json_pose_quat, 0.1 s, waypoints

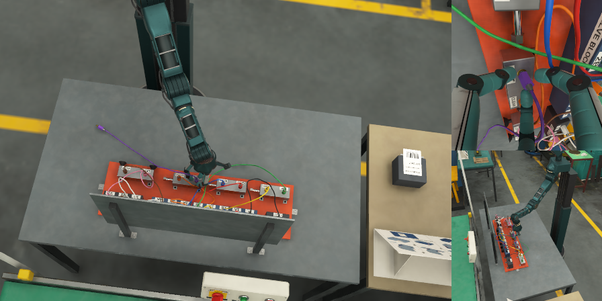R 561 241 71, 32 -19 -93, 81 -46 37, 28, tips 0 -25 154, 18 10 152, -18 11 152. Base. Camera 1204 323 1927, -39 1 -92, -12 99 6
{"arm": {"position": [0.561, 0.241, 0.071], "rotation": [0.164, 0.849, 0.493, 0.092], "gripper": 0.028, "thumb": [0.000, -0.025, 0.154], "index": [0.018, 0.010, 0.152], "middle": [-0.018, 0.011, 0.152]}, "base": [0.000, 0.000, 0.000]}

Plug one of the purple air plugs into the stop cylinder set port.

{"arm": {"position": [0.560, 0.241, 0.071], "rotation": [0.152, 0.851, 0.495, 0.087], "gripper": 0.025, "thumb": [0.000, -0.020, 0.153], "index": [0.017, 0.010, 0.152]}, "base": [0.000, 0.000, -0.001]}
